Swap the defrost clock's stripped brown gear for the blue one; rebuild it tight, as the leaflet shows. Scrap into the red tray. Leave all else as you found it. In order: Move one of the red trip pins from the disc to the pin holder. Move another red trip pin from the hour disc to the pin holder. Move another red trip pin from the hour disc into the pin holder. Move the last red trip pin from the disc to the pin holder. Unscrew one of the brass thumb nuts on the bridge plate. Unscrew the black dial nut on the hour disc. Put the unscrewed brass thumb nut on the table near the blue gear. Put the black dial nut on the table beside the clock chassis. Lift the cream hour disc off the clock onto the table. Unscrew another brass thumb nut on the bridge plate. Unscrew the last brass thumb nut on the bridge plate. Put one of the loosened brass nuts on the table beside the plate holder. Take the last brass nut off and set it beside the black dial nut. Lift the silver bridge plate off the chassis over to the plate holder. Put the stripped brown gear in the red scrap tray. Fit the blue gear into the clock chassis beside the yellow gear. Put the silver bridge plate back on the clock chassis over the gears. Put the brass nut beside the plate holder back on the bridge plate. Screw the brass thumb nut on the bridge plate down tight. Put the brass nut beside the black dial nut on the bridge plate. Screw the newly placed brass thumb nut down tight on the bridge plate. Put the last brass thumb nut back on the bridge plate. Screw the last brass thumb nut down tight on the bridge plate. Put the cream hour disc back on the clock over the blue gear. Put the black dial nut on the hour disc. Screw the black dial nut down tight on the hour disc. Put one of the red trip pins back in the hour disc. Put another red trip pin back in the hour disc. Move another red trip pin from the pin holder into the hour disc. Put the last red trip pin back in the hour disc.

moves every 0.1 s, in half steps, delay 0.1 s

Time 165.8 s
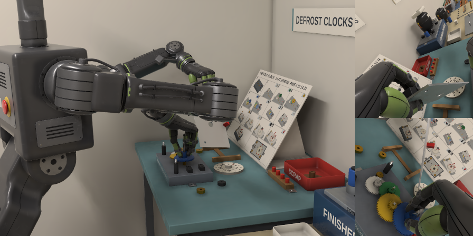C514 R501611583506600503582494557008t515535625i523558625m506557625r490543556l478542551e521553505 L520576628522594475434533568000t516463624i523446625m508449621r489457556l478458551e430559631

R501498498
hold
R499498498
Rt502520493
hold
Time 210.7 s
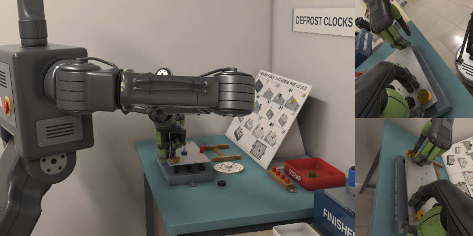C514 R488608562500600500526500597034t517524624i523572625m507575626r490540566l479539559e526544479 L487608612500600500479500598032t511476624i523428625m506429625r490459565l478461559e414575634

R542500492t499498500 L471498519t504503501
R548500487m497491498 L470500503
R542500479m498489497 L470500497i500508500
R537500480i499493500m499493498 L467500498i500509500
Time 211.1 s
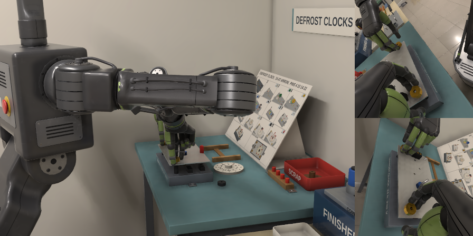C514 R496607561500600500526500597039t516522624i525579626m506573625r490540566l479539559e526542472 L482608615501600499479501598039t515478624i524424625m506424626r490459565l478461559e409575636

R527500508i499490499m500499500 L463500504m501507499
R514498542i499493499m500502501 L464500502i500501500m501509498
R493496557i500499500m500503501 L483500480i500498500m500510498
R477498547i500502500 L506500458
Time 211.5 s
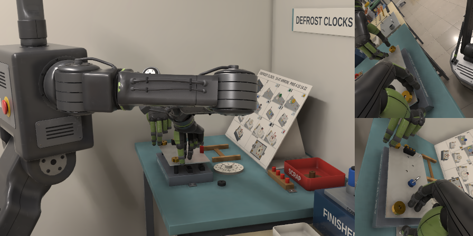C514 R500608566500600500526500597034t516521624i523569625m506571625r490540566l479539559e526541475 L476608613500600500479500598034t515478625i524430626m507430625r490459565l478461559e403576637

R474500524 L527500454m500499500
R474498505i500501500 L538498465
R472498504t506505500 L531496486
R469498507t508506500 L522496503m500499500
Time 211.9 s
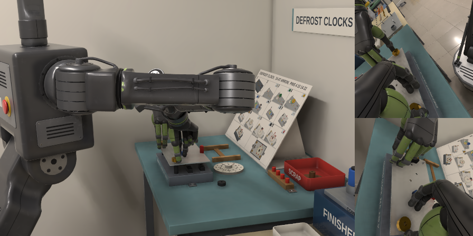C514 R496608569500600499526500596041t508516624i524572625m506572625r490540566l479539559e526542481 L482608606499600500479500598039t521482625i524429626m507429625r490459565l478461559e409577634

R460498501t510509500 L524498505t493495499
R457498485t509512500 L526498504t490494499
R468500459t503506500 L520498517t490491498
R487498446t498500500e501496461 L511496526t492489498
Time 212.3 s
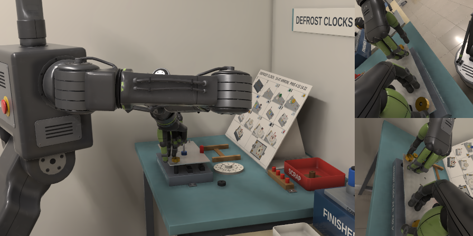C514 R488608568500600500526500597032t518524624i524572625m506572625r490540566l479539559e526544483 L486608609500600500479500598040t516483625i524429626m507429625r490459565l478461559e413576633

R511498464t497497500 L503496518t499495499
R529498486 Lt502501501
R542500492m499495499 Lt504503501
R546500485m498491498
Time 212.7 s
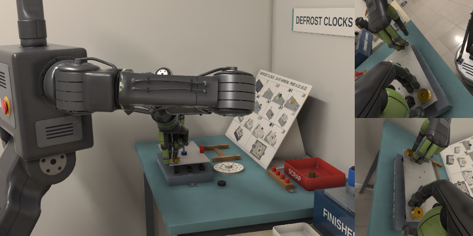C514 R491608562500600500526500597038t515522624i524572625m507580627r490540566l479539559e526543476 L487608612500600500479500598033t513476624i524428626m507429625r490459565l478461559e414575634

R544500478m499490498 L501498498
R542500479m500492498
R529500507i498491499m500499500
R517498534i499493499m500502500
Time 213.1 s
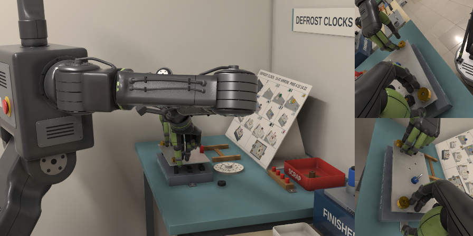C514 R500608559500600500526500596034t515522624i524573625m506569624r490540566l479539559e525541468 L487608612500600500479500598035t515478624i524428626m507429625r490459565l478461559e414575634

R507496531i500499500m500503501
hold
R498498501
Ri500501500
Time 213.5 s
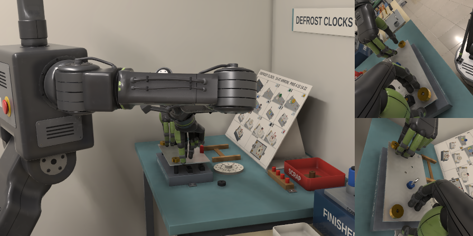C514 R502608565500600500526500596034t515522624i524571625m506572625r490540566l479539559e526541473 L487608612500600500479500598035t515478624i524428626m507429625r490459565l478461559e414575634

hold
hold
R490498512
R481498530
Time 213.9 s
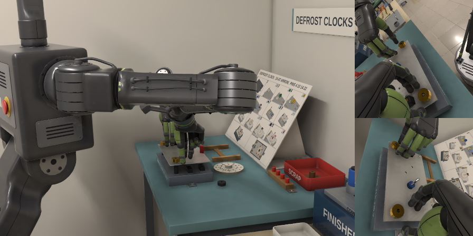C514 R501608565500600500526500596034t515522624i524571625m506572625r490540566l479539559e526541473 L487608612500600500479500598035t515478624i524428626m507429625r490459565l478461559e414575634

R474498530 L493498508
R473498513 L485498523
R471498506 L477498522
R470498510t507504500 L470498510
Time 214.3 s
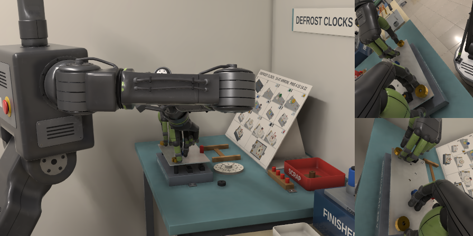C514 R497608569500600500527500596038t509518624i524571625m506572625r490540566l479539559e526542479 L486608615500600500479500598037t515478624i524425626m507428625r490459565l478461559e413575634

R463498505t509506500 L466500502
R452498492t511510500 L466500500i500506499
R476498482t509511500 L464500502i500506499
R520498477t501503500 L463500505i500502500e469496512
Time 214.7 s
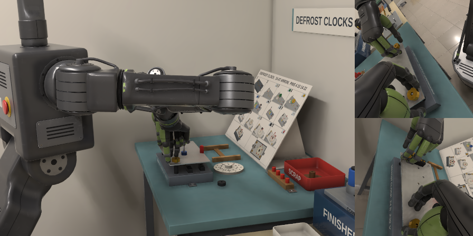C514 R490608568500600500526500597034t517522624i524571625m506572625r490540566l479539559e526543483 L480608614501600500479500598038t515478624i524428625m506422626r490459565l478461559e407576636

R534498479t497499500 L476500491i500499500m500509498
R518498489t496497500 L496498463m499509498
L506498458m499503500
L504498478m500499501
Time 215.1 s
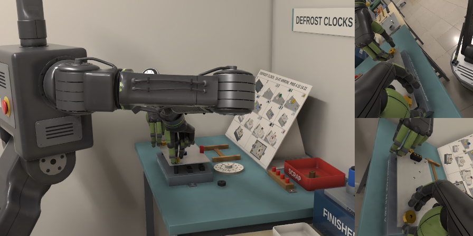C514 R495608565500600500526500596034t515522624i524571625m506572625r490540566l479539559e526542477 L477608610500600500479500598034t515478624i524428625m506431625r490459565l478461559e403576637

hold
R498498499 Lm500498500
Lm500499500
R516498496 L511498491
R540500493e501484477 L529498480
